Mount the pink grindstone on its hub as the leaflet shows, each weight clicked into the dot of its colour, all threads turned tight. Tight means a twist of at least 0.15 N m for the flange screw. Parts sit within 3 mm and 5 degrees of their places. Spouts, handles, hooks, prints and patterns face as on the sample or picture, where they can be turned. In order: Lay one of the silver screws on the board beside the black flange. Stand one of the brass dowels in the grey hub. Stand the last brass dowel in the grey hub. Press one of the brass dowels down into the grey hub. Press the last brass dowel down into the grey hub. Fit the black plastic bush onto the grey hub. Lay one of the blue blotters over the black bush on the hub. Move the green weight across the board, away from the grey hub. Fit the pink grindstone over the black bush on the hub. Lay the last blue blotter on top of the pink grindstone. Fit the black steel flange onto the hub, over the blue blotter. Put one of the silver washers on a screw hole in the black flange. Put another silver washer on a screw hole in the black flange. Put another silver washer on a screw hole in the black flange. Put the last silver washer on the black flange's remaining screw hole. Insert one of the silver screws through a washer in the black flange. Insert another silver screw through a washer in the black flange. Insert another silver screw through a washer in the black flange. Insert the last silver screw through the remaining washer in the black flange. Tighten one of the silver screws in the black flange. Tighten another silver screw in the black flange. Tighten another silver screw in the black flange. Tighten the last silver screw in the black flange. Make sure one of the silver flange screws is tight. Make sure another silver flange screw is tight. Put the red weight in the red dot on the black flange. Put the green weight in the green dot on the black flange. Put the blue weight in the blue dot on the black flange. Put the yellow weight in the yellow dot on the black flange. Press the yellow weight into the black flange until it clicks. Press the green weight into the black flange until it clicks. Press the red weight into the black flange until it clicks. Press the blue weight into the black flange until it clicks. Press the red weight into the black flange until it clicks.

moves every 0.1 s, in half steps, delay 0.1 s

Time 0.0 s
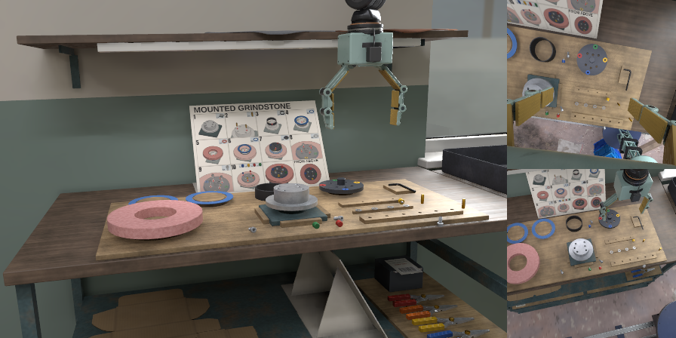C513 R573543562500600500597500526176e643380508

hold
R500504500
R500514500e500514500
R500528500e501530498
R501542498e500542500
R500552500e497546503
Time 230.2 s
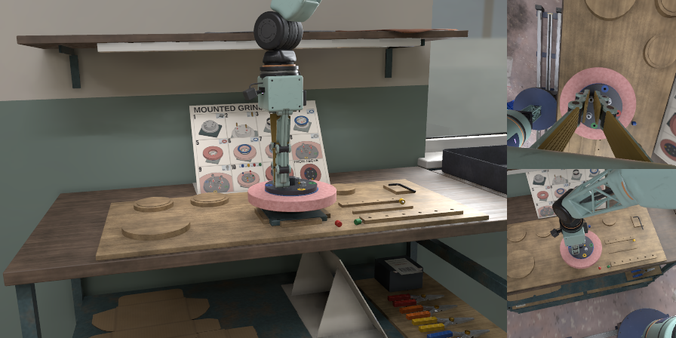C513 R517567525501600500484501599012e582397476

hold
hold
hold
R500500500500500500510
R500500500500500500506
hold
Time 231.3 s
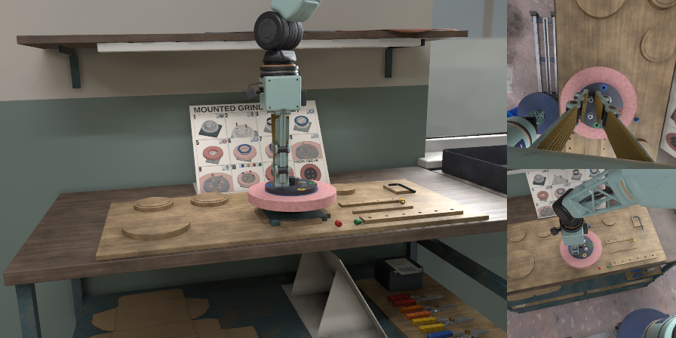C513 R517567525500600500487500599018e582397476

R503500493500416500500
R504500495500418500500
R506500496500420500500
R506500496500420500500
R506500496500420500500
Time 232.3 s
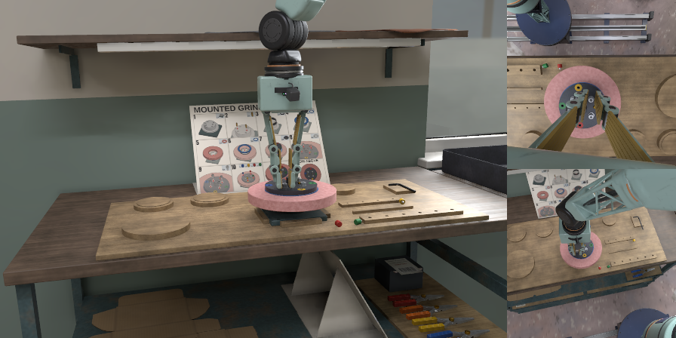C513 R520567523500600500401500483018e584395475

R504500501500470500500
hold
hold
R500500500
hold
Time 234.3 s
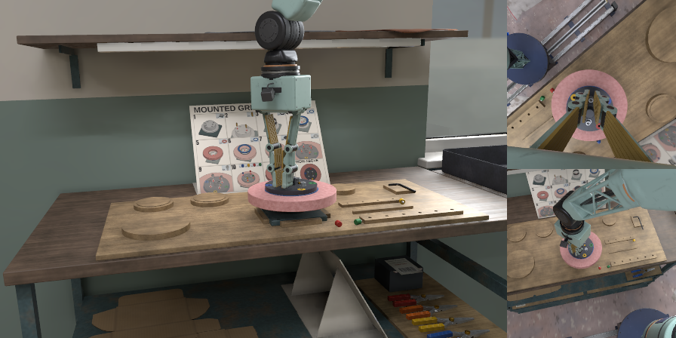C513 R518567523501600500420500559012e583396475

R500500500
hold
hold
R499500502500528500500
R497500503500558500500
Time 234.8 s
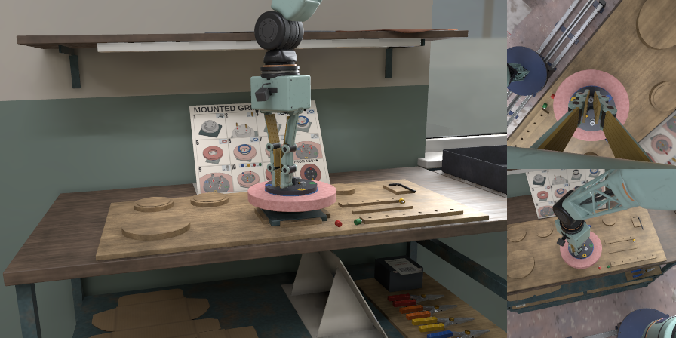C513 R518567523501600500428500569012e583396475

R496500505500570500500
R498500506501570503500
R498500506501574503500
R498500506500568500500
R499500504500542500500
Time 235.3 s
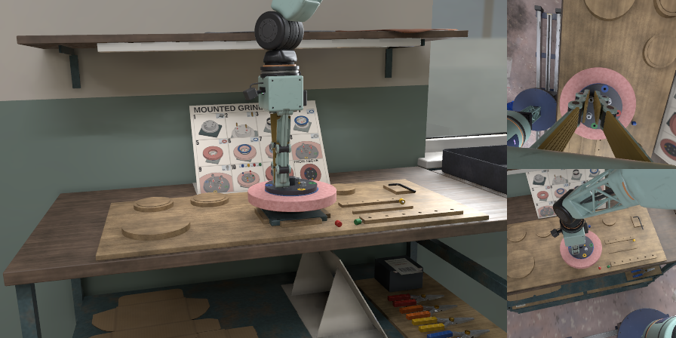C513 R517567525500600500485500599012e582397476

R501500503500516500500
hold
R500500500
R500500500501500498510
R500500500500500500506
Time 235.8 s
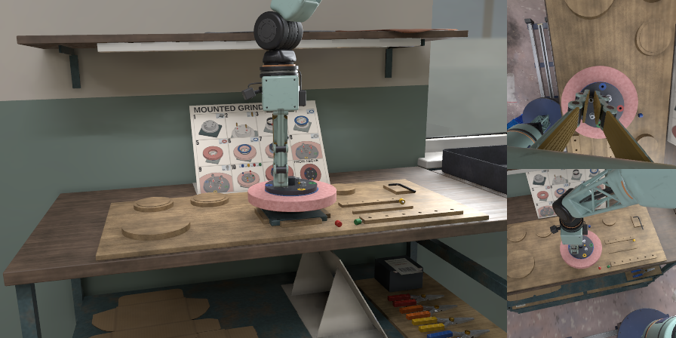C513 R517567525500600500498500600012e582397476

hold
hold
R500502500500494500500
R501502496500464500500
R500502494500432500500
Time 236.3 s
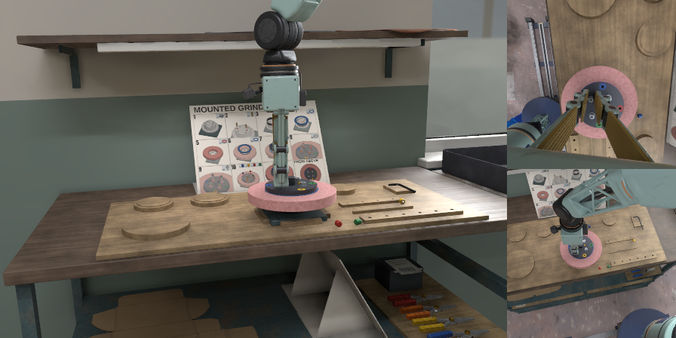C513 R517567525500600500493500600018e582397476

R500500494500418500500
R502498494500416500500
R505500493500418500500
R507500494500418500500
R506500496500420500500
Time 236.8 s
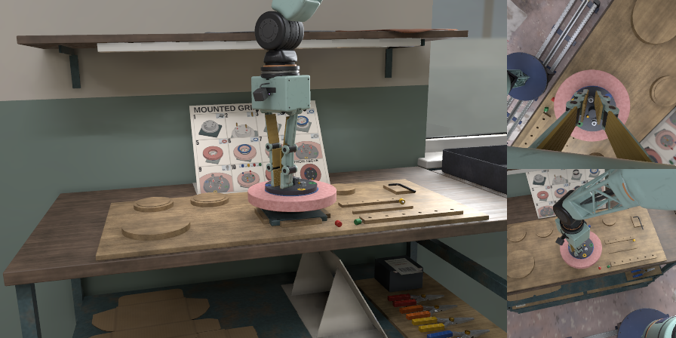C513 R518567524500600500432500573018e583396475

R505500498500420500500
R505502498500420500500
R507500498500420500500
R507498498500420500500
R506500500500422500500
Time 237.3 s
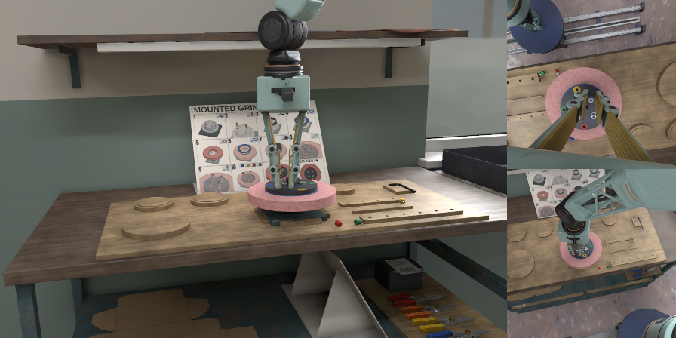C513 R520567523500600500400500498018e584396475

R506500502500426500482
R504500501500454500500
R502500501500484500500
hold
hold
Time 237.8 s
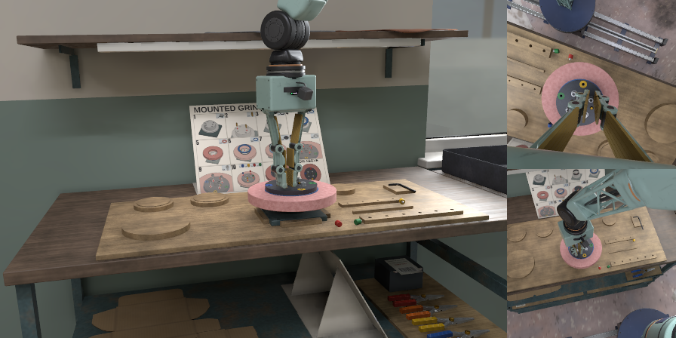C513 R521567523500600500410500457012e585395475

hold
R500502500500506500500
R498502499500534500500
R494502500500564500500
R494500500500578500500
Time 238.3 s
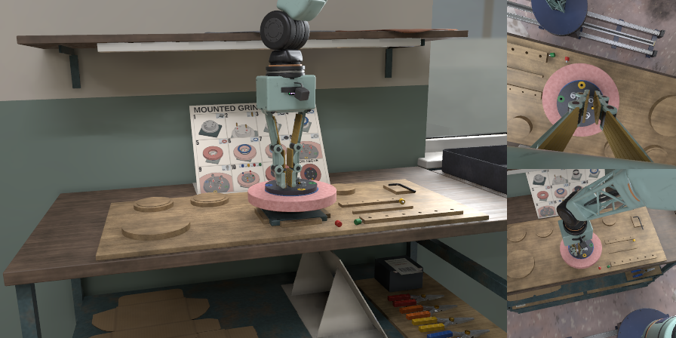C513 R520567523500600500404500473012e584395475

R494500500500580500500
R496500500499558502500
R497500501499528502500
R500500500
hold
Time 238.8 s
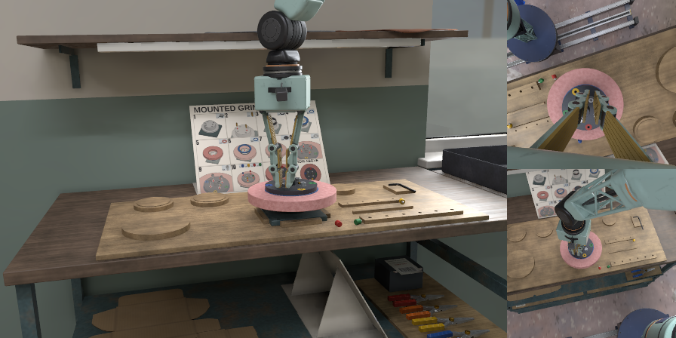C513 R519567523500600500402500521011e583396475

hold
R500500500500518500500
R497500501500546500500
R495500502500566500500
R495500502500570500500
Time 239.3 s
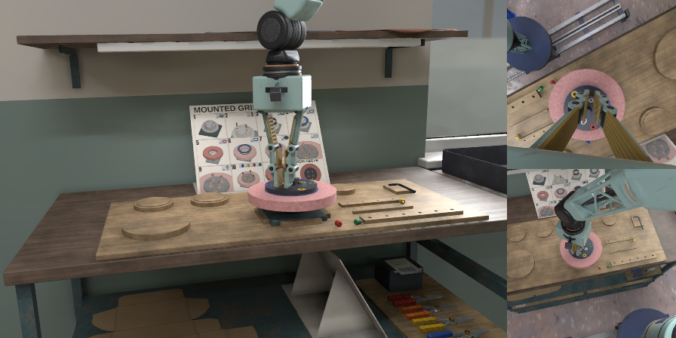C513 R518567523500600500409500542012e583396475

R497500503500552500500
R499500502500524500500
hold
hold
R499500502500530500500
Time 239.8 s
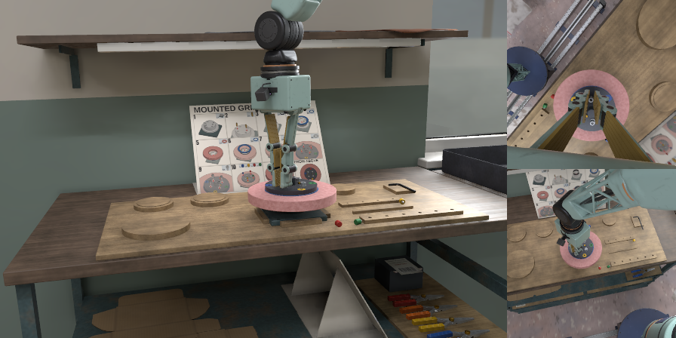C513 R518567523501600500426501568012e583396475

R497500503500558500500
R496500505500570500500
R498500506502570501500
R498500506502572501500
R499500504501568503500
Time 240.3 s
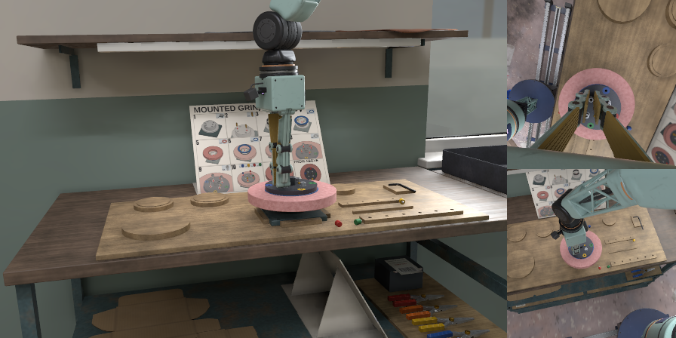C513 R517567524501600500472500596012e582397476

R499502504500544500500
hold
R500502500500502500500
hold
hold
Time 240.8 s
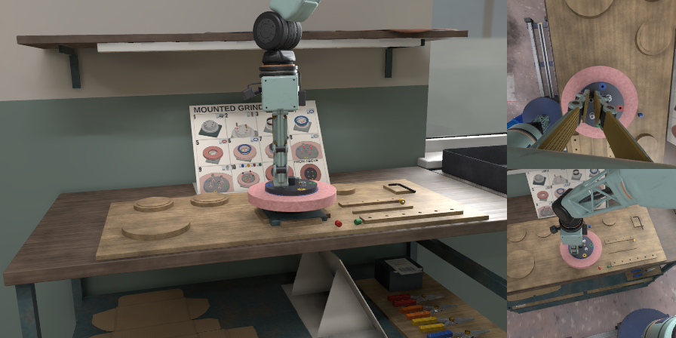C513 R517567525500600500498500600012e582397476

R500500500500500500510
R500500500500500500506
hold
hold
R500502500500494500500
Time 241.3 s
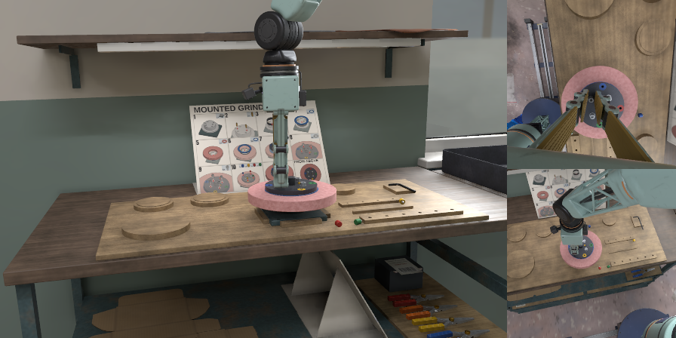C513 R517567525500600500498500600018e582397476

R501500498500464500500
R502500494500432500500
R503500493500418500500
R503500493500416500500
R502500494500418500500
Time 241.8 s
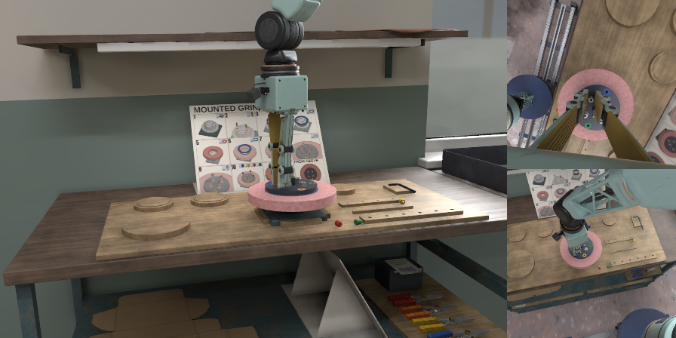C513 R518567524500600500450500587018e583396476

R504500495500420500500
R506500496500420500500
R506500496500420500500
R507500498501420498500
R506500500501420498500
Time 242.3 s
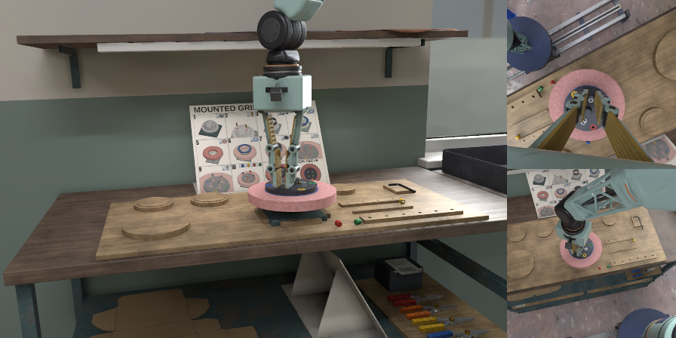C513 R519567523500600500404500529018e583396475

R506500500500420500500
R506500500500420500500
R506500500500426500482
R504502501500454500500
hold
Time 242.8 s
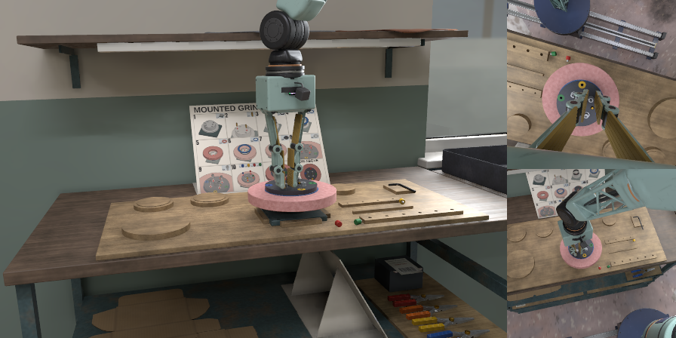C513 R520567523500600501409500459014e584395475

hold
R500500500500506500500
R498500499500534500500
R494500498500564500500
R494500500500578500500
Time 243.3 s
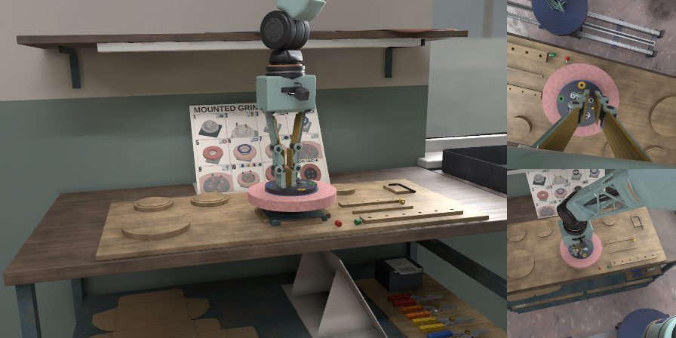C513 R520567523500600501404500473012e584395475

R494500500500580500500
R496500500499560502500
R497500501499528502500
hold
hold
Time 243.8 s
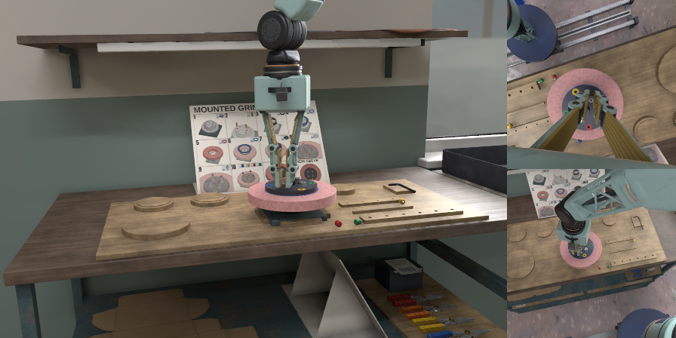C513 R519567523500600500402500521011e583396475

R497500501501528498500
R497500501500550500500
R497500501500538500500
R500500500499514502500
hold
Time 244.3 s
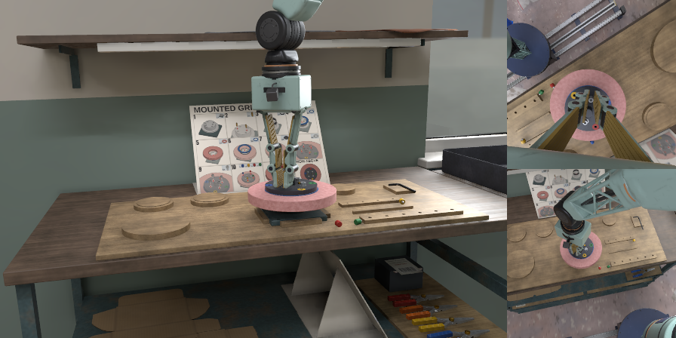C513 R518567523500600500410500543012e583396475

hold
R497502501501530498500
R497502503501558498500
R497500503500570500500
R497500503501566503500
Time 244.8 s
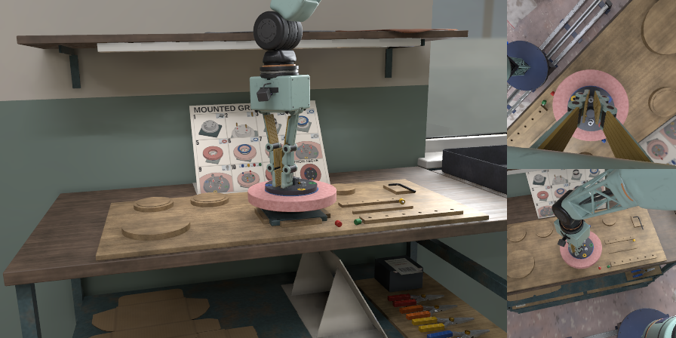C513 R518567523501600500426501567012e582397475

R499500502501540503500
R500500500500514500500
R500500500
hold
R500500500500504500500
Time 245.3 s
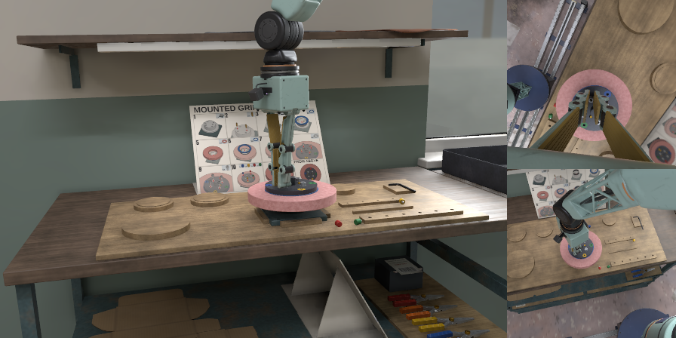C513 R518567524500600500445500584011e583396476

R499500502500530500500
R499500504500558500500
R498500506500574500500
R498500506500572500500
R499500504500546500500
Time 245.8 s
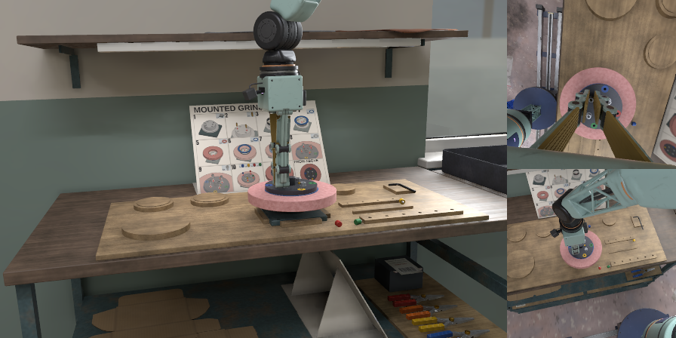C513 R517567525501600500484500599012e582397476

hold
hold
hold
R500500500502500501510
R500500500502500501506
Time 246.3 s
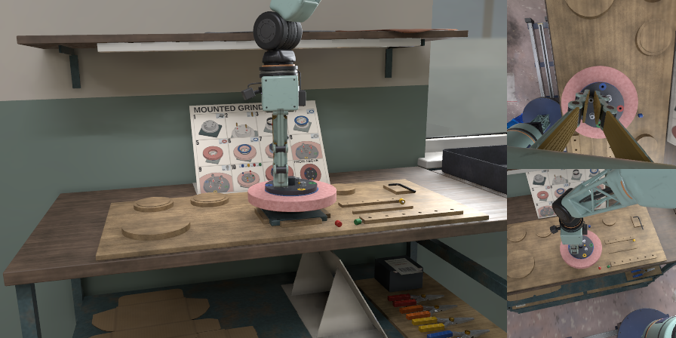C513 R517567525500600500497500600012e582397477

R500500500500500500500
hold
R500498500
R500490500
R500478504500496500500
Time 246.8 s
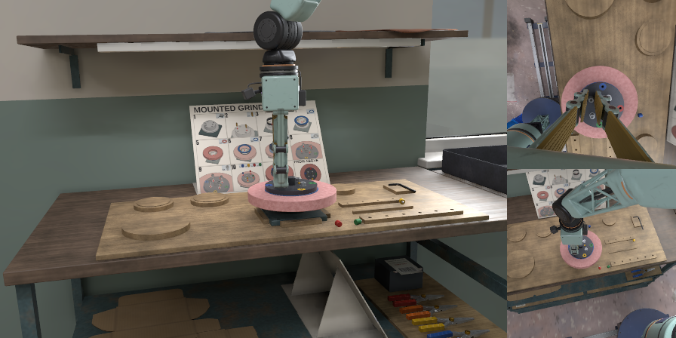C513 R517566525500600500497500600018e582397476

R497464512500488500500
R495464524500472500500
R492476538500456500500
R490496541500452500500
R491514535500460500500
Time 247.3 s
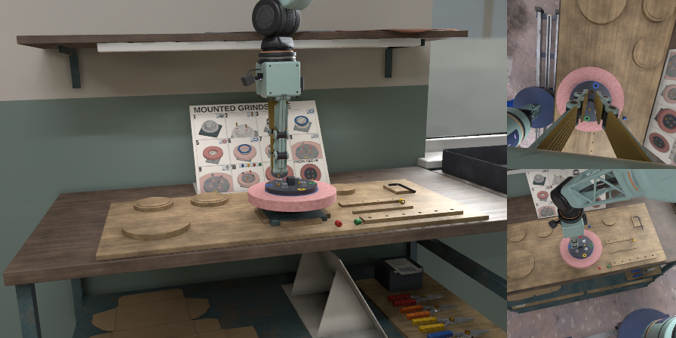C513 R516559531500600500473500596018e585395476

R495528524500472500500
R499536513
R499532504502496501500
R498518499
R501508498502500501482
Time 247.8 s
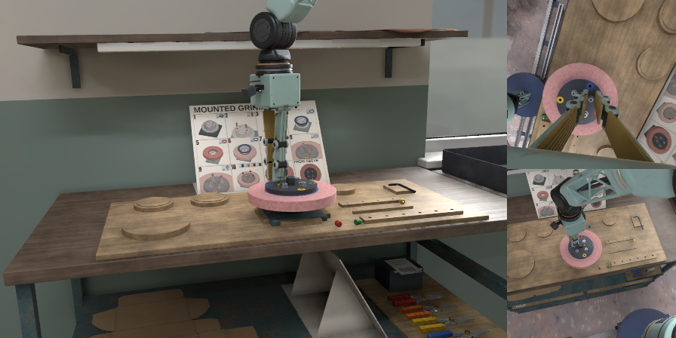C513 R515566536500600499457501590018e581400482

hold
hold
hold
R500500500
hold
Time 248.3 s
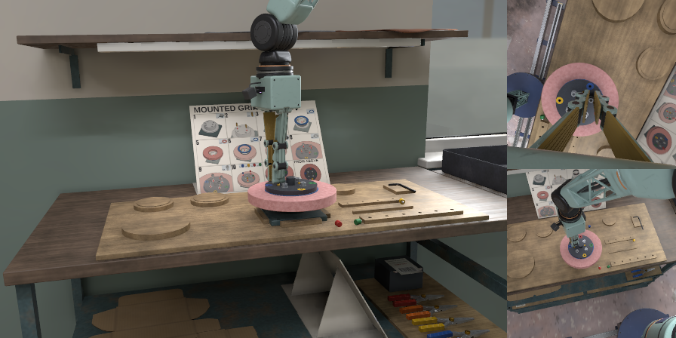C513 R515567535500600500457500590012e581400482

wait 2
R499500502500536500500
R498500506500570500500
R500500506500584500500
R502500507500584500500
R502500507500584500500
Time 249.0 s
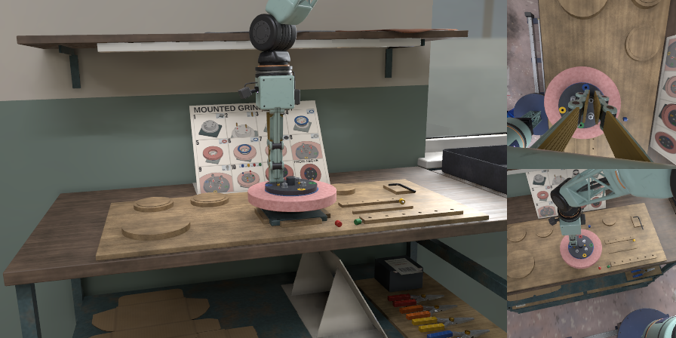C513 R514567536500600500489500599012e580401483

R502500507500584500500
R502500505500586500500
R504500506503584499500
R505500504503584499500
R505500504500584500500
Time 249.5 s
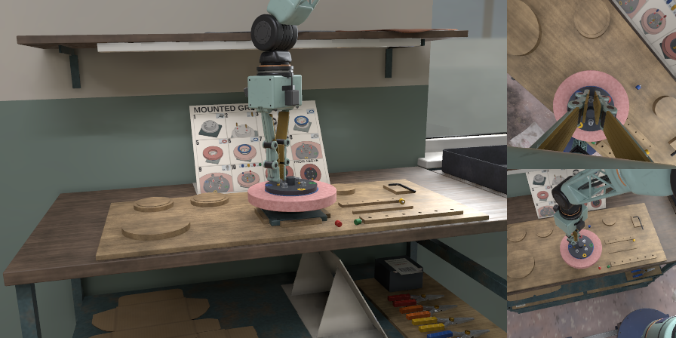C513 R515567538500600499563501578012e581401484

R506500502499584502500
R507500503500584500500
R506500500501568498510
R502500501501536498506
R500500500
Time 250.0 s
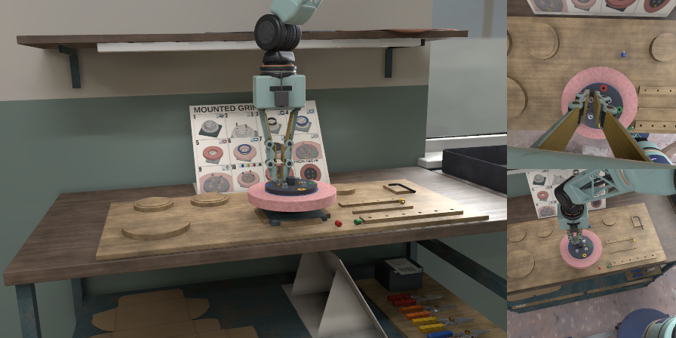C513 R517567539500600500600501508012e582400484

R500500500500502500500
hold
hold
hold
hold
R500494500
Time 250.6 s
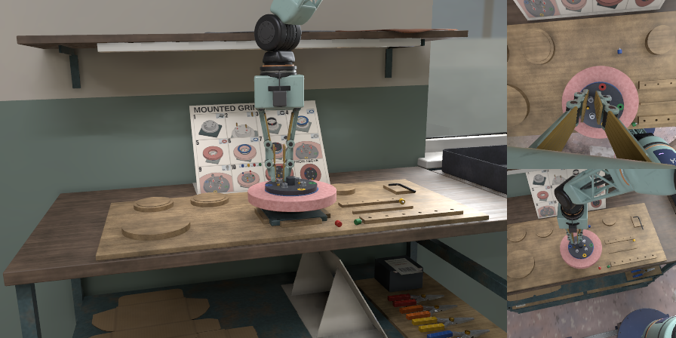C513 R517567539500600500600500503018e582400484

R502482501500498500500
R508462501500492500500
R516448502500482500500
R529454507500464500500
R541474510501452498500
